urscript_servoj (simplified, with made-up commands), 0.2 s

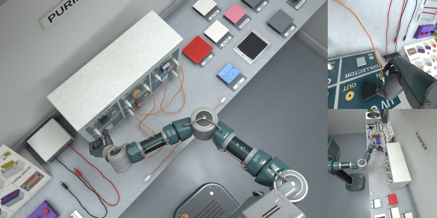R joints 77 -3 -88 72 37 -71 -53, 651 174 199, 88 -32 -36, -6 67 -74, 12, tips 19 28 107, 17 65 108, 6 44 67, -10 41 59, -22 40 54. Torso joints 794. Base. Camera 292 161 1483, 20 -19 -96, -65 -76 1
servoj([1.3473, -0.0535, -1.5424, 1.2613, 0.6422, -1.2361, -0.9236])
rq_move(224)
set_thumb([0.019, 0.028, 0.107])
set_index([0.017, 0.065, 0.108])
set_middle([0.006, 0.044, 0.067])
set_ring([-0.010, 0.041, 0.059])
set_little([-0.022, 0.040, 0.054])
set_torso([0.794])
set_base([0.000, 0.000, 0.0000])

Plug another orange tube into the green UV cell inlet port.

servoj([1.3198, 0.0687, -1.6278, 1.4783, 0.4186, -1.1185, -0.8824])
rq_move(227)
set_thumb([0.018, 0.029, 0.106])
set_index([0.017, 0.064, 0.107])
set_middle([0.006, 0.044, 0.073])
set_ring([-0.010, 0.041, 0.064])
set_little([-0.021, 0.040, 0.057])
set_base([0.000, 0.000, -0.0001])
